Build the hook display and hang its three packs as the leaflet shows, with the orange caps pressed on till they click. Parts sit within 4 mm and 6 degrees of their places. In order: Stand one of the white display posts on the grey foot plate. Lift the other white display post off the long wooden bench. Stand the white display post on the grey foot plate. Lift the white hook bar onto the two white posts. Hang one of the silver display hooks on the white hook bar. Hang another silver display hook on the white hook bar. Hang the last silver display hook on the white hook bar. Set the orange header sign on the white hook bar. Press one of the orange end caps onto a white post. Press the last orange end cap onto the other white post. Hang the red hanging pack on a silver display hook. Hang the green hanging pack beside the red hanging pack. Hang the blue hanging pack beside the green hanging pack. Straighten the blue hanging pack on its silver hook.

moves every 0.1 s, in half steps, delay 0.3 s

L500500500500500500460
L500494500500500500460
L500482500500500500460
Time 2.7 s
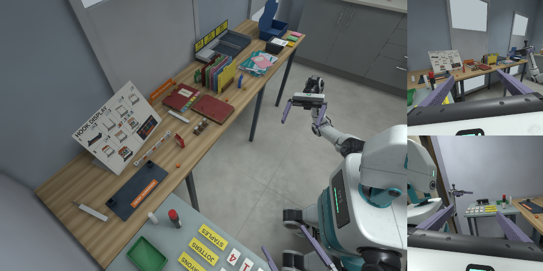C552 R593683404452507413417529548128e654746448 L552688294462507592591486539128e589757222

L500462500
L500440500500500500460
L500428500500500500462
L500424500
L500438500
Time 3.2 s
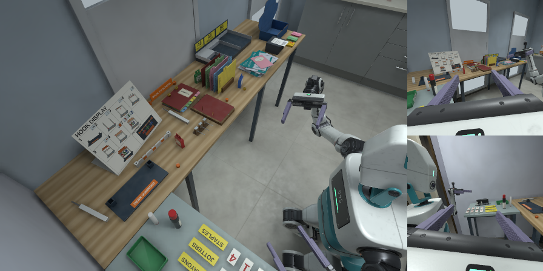C552 R592683404452507413417529548128e654746448 L552680294462507592591486539079e585748217

L501460498
L501480498
L500492500
hold
hold
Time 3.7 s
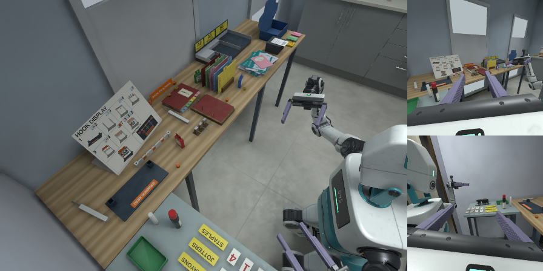C552 R593683404452507413417529548128e654746448 L552666294462508592591486539060e581732209

L500500500
R500494500e500492500 L500494500e497496505
R500482500e500482500 L500482500e497484505
R500470500e500470500 L500470500e499472502
R500460500e499460502 L500460500e501460498
R500452500e500452504 L500452500e500452496
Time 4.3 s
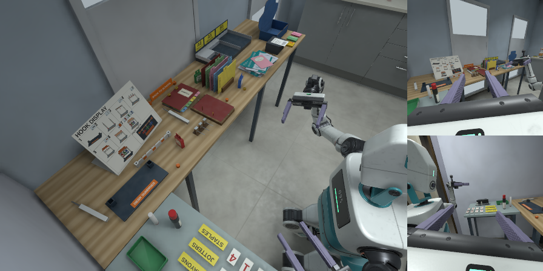C552 R592681404452507413417529548128e654744448 L552664294462507592591486539060e580731210

R500450500e500452504 L500450500e500450496
R500452500e499454502 L500452500e499454497
R500458500e500458500 L500458500e500460500
R500460500e500460500 L500460500e500462500
R500460500e500460500 L500460500e500462500
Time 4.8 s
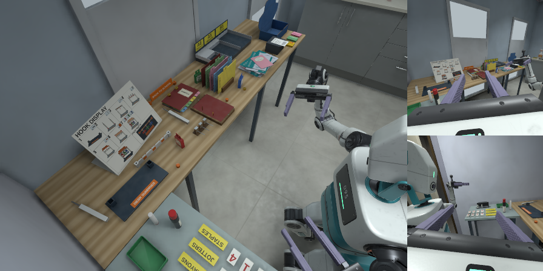C552 R592668404452507413417529548128e654731449 L552651294462507592591486539060e580717209

R500458500e500460500 L498460499e500460500
R500462500e499462497 L498462499e501464503
R500460500e499460497 L500460500e499462502
R500458500e500458500 L500458500e500458500
R500458500e499458502 L500458500e501458498
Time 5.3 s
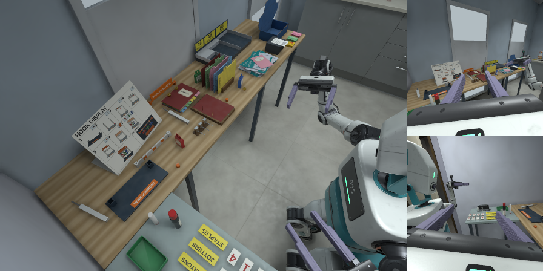C552 R592656404452507413417529548128e654720449 L552639294462507592591486539060e580706209

R500462500e500462500 L500462500e500464500
R500464500e501464498 L500462500e499464502
R500462500e501462498 L500462500e500462500
R500464500e499464497 L500464500e501466503
R500474500e501472494 L500474500e501478507
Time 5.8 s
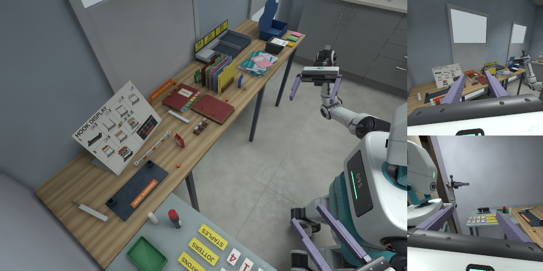C552 R592646404452507413417529548128e654710449 L552629294462507592591486539060e580697209

R500488500e501486494 L500488500
hold
hold
R500498500
hold
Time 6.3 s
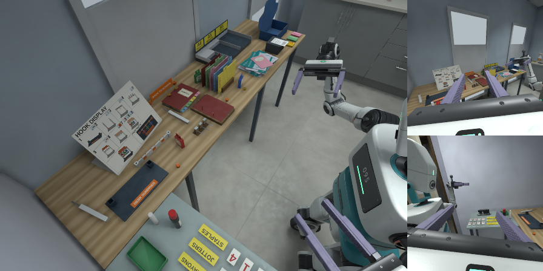C552 R593639404452507413417529548128e654702448 L552622294462507592591486539060e580690210

hold
B503500498
B512500492
B524500484
L494500503 B537499476
B547499469
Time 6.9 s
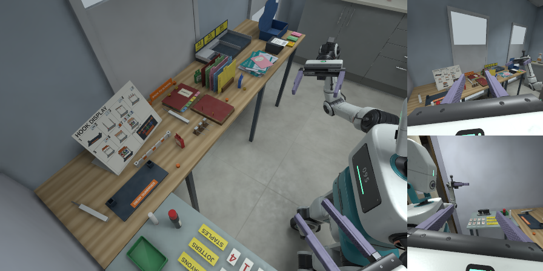C552 R592639404452507413417529548128e653702448 L551622294462507592591486538060e577689211

B554498464
R499500502 B559498460
B562498459
B561498459
L499500502 B557497462
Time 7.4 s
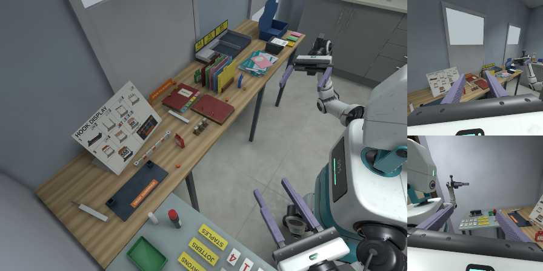C552 R579639417442507419423529557128e644702455 L525622313473507596595486528060e538689229

B551498466
B543499471
B533499477
B521499486
L506498497 B509500494
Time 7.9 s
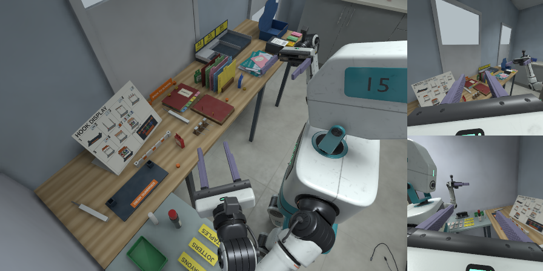C552 R563639437431507428433529568128e633702464 L494622342488507599598486513060e497689255

B508500497
B515500496
R495502502 B520500495
B514500497
B510500504
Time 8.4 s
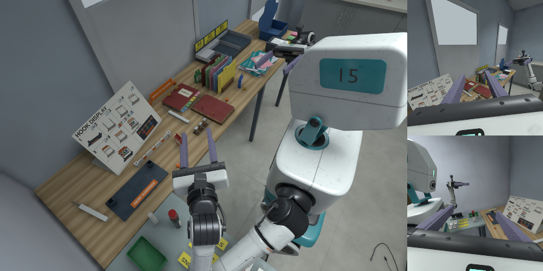C552 R559639442428507431435529571128e630702467 L487622350492507599599487509060e487689263

B515501518
B527501535
B540502549
R492502503 L493504501 B550502559
B554503565
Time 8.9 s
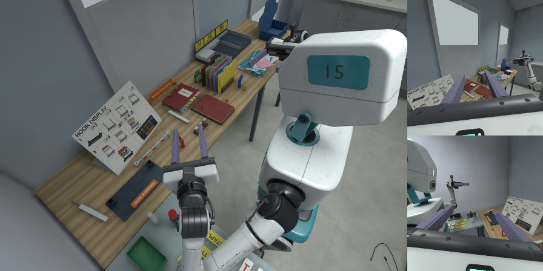C552 R549639446430507429433529569128e615702474 L480622351489507599598487512060e483689262

B555503566
B552503563
B545503555
B535502544
B524501530
